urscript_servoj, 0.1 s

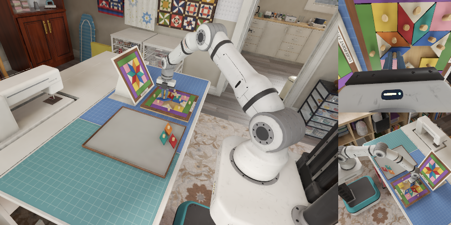R joints 45 63 70 0 47 42, 537 -472 48, 1 -1 -100, -100 -6 -1, 12. Torso joints 530. Base. Camera 270 488 662, 18 -78 -59, -94 -31 12
servoj([0.7797, 1.0946, 1.2262, -0.0014, 0.8116, 0.7335])
rq_move(228)
set_torso([0.530])
set_base([0.000, 0.000, 0.0000])

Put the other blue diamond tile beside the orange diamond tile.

servoj([0.7796, 1.1015, 1.2234, -0.0013, 0.8072, 0.7334])
rq_move(254)
